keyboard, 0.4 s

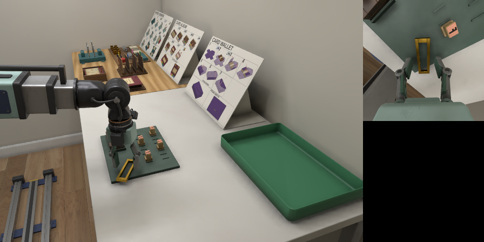R -176 527 713, 0 100 0, 98 0 -17, 52. Base. Camera 1367, -1 47 88, 100 2 0

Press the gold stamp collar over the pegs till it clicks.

> f7
